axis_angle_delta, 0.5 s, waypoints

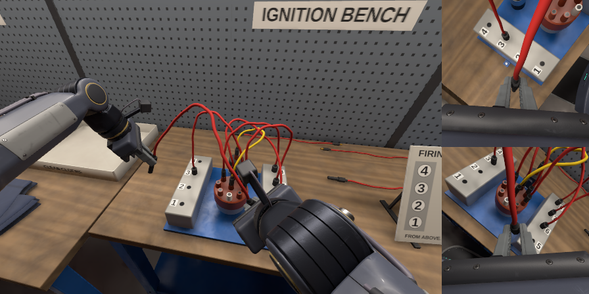R 299 -66 1093, 70 9 -70, 48 -79 38, 14. L 457 208 1089, 24 -33 -92, -92 -38 -11, 13. Base. Camera 58 1 1433, 80 1 -60, 1 -100 0

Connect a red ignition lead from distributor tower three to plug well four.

right position: 8.5 6.8 2.2; rotation: 0.67 0.07 -0.74 28.4; gripper: 0.0
left position: 14.2 -5.1 -0.6; rotation: -0.82 -0.03 -0.58 21.9; gripper: 0.0
base: 0.0 0.0 0.0
